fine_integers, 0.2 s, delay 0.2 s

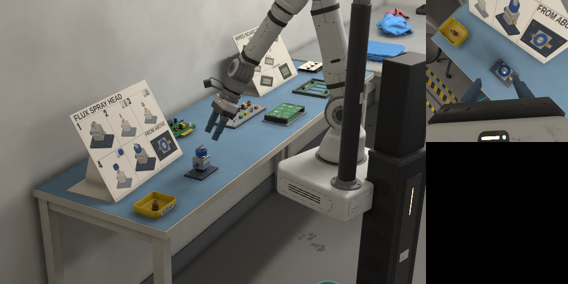R 385 269 151, 16 42 -89, 91 -41 -3, 70. Camera -1068 1532 918, 70 -61 -38, -66 -75 0
38477,26898,15149,-23691,-15113,-5374,7014

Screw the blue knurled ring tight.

36868,25854,16909,-21161,-15531,-7518,7014
